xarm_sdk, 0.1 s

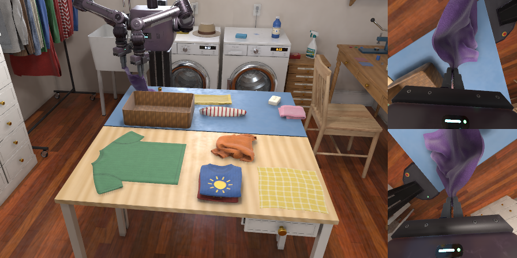R 393 -132 168, 0 0 -100, 86 -50 0, 4. L 503 4 158, 1 1 -100, -84 55 0, 4. Base. Camera 2287 490 870, -85 -8 -51, -10 100 0
right.set_servo_cartesian([392.8, -131.7, 167.8, -179.9, -0.2, 59.9])
right.set_gripper_position(35)
left.set_servo_cartesian([503.3, 4.2, 157.7, -179.8, 0.5, -123.2])
left.set_gripper_position(33)
base.move(0.0, 0.0, 0.0)

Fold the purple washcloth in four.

right.set_servo_cartesian([404.0, -127.4, 191.3, -179.8, -0.3, 64.7])
left.set_servo_cartesian([494.9, 23.2, 182.5, -180.1, 0.5, -117.6])
left.set_gripper_position(37)
